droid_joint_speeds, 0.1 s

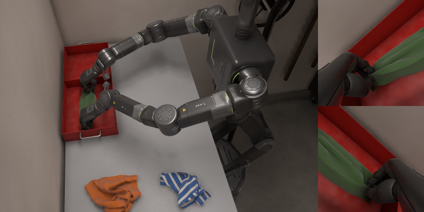R joints 56 31 -59 69 39 -54 33, 644 -222 34, 5 1 -100, 100 6 5, 0, tips 15 38 125, 21 52 126, 1 51 125, -13 47 122, -28 49 109. L joints 72 2 -89 49 41 -52 59, 652 -19 35, 6 -1 -100, -99 8 -6, 0, tips 16 -53 119, 24 -61 127, 3 -56 125, -13 -52 122, -28 -53 109. Torso joints 360. Base. Camera 488 869 1234, -12 -61 -79, -98 18 0

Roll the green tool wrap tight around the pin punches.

[0.04, 0.01, 0.02, 0.04, 0.00, -0.04, 0.00, 1.00, 0.000, 0.000, 0.000, 0.000, 0.000, 0.000, 0.000, 0.000, 0.000, 0.000, 0.000, 0.000, 0.000, 0.000, 0.000, 0.04, 0.02, 0.03, 0.04, -0.01, -0.03, 0.00, 1.00, 0.000, 0.000, 0.000, 0.000, 0.000, 0.000, 0.000, 0.000, 0.000, 0.000, 0.000, 0.000, 0.000, 0.000, 0.000, 0.000, 0.000, 0.000, 0.00]
